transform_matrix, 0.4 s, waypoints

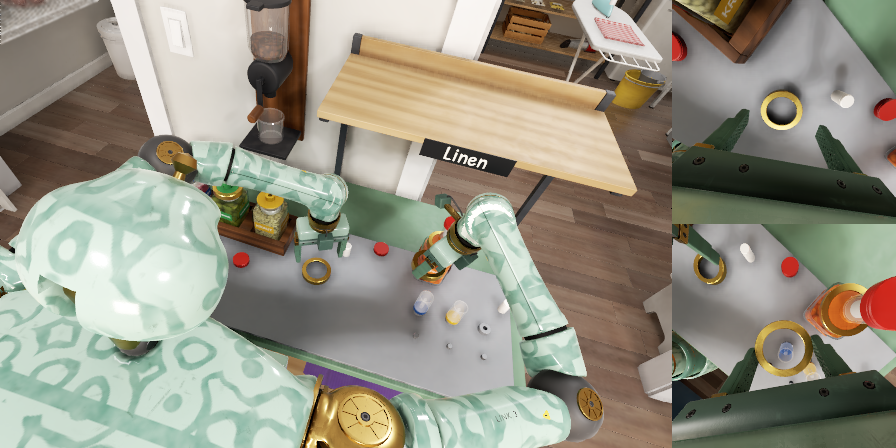R 509 -340 170, 15 20 -97, 81 -58 1, 73. L 510 -90 86, 1 0 -100, 47 -88 0, 93. Base. Camera -1 -193 802, 65 10 -75, 27 -96 11
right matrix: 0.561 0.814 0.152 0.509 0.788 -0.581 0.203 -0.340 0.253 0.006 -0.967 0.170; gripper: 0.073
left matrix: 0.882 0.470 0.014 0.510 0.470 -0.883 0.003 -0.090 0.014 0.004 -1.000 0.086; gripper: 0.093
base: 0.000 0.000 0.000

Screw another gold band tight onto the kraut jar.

right matrix: 0.560 0.814 0.152 0.509 0.788 -0.580 0.204 -0.340 0.254 0.006 -0.967 0.170; gripper: 0.063
left matrix: 0.839 0.543 0.007 0.506 0.543 -0.839 -0.004 -0.089 0.004 0.007 -1.000 0.024
